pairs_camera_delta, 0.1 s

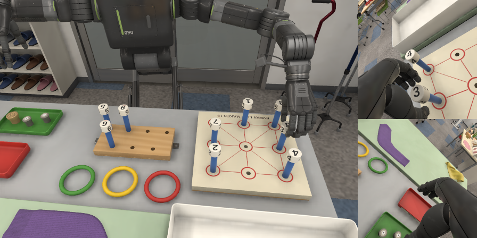R -501 -200 773, 4 73 68, 1 68 -73, 96, tips 15 -12 123, 21 106 124, 4 106 125, -13 107 122, -28 104 102. L 319 20 742, 4 73 68, -2 -68 74, 48, tips 13 -15 124, 21 -78 125, 4 -78 125, -12 -78 122, -27 -80 109. Camera 661, -4 -73 -68

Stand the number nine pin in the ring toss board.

R: position x=+0 y=+0 z=+0 rotation rx=-0.1 ry=+0.0 rz=+0.0 | L: position x=+0 y=+0 z=+0 grip=-3 thumb thumb_x=+0 thumb_y=-3 thumb_z=+0 index index_x=+0 index_y=+0 index_z=+0 middle middle_x=+0 middle_y=+0 middle_z=+0 ring ring_x=+0 ring_y=+0 ring_z=+0 little little_x=+0 little_y=+0 little_z=+0
